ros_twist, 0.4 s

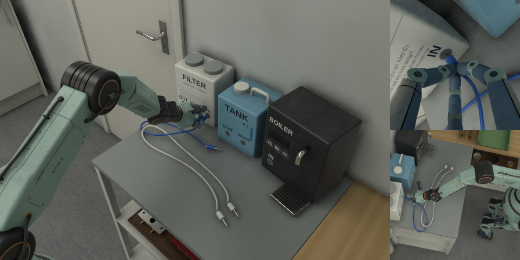R 669 321 62, 74 17 -65, -59 -30 -75, 3, tips 0 -6 144, 9 6 145, -9 5 145. Camera 132 -526 943, 38 63 -68, 83 -55 -4

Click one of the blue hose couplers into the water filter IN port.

twist: {linear: {x: 0.006, y: 0.012, z: -0.003}, angular: {x: -0.81, y: -0.24, z: 0.01}}
gripper: {position: 0.000}
thumb: {thumb_x: 0.000, thumb_y: 0.000, thumb_z: 0.000}
index: {index_x: 0.000, index_y: 0.000, index_z: 0.000}
middle: {middle_x: 0.000, middle_y: 0.000, middle_z: 0.000}
